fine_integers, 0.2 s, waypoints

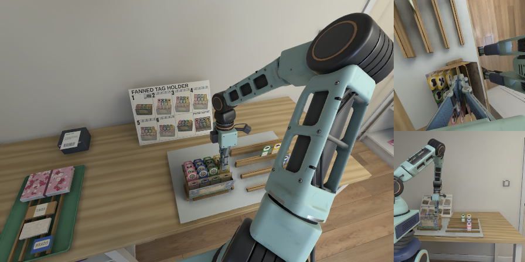R 397 -107 146, -23 0 -97, -97 0 23, 0. Base. Head -15 45. Camera -2 114 784, 68 -18 -71, -26 -97 0
39733,-10654,14573,20952,-21008,-2487,19,0,0,0,-2625,7865

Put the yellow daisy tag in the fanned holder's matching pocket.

39727,-10656,14556,20959,-21013,-2465,1419,1,0,0,-2608,7863
